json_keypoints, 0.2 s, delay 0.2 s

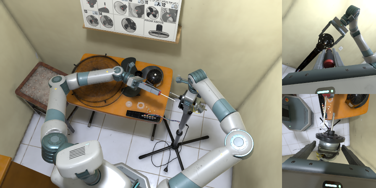R 640 -180 984, 0 -3 -100, 100 -2 0, 113. L 610 5 981, 1 -100 3, -61 1 79, 30. Base. Camera 37 -262 2259, 36 24 -90, 50 -87 -3
{"right": {"points": [640.4, -177.2, 1104.1, 573.9, -179.1, 984.1, 706.8, -181.4, 984.1]}, "left": {"points": [608.3, 124.6, 978.1, 594.3, 4.9, 1001.0, 625.1, 4.3, 961.4]}, "base": [0.0, 0.0, 0.000]}

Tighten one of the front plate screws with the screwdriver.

{"right": {"points": [639.4, -178.4, 1103.9, 593.9, -179.7, 983.9, 685.3, -181.3, 984.0]}, "left": {"points": [608.3, 124.5, 978.2, 597.3, 4.9, 997.1, 622.0, 4.3, 965.4]}}
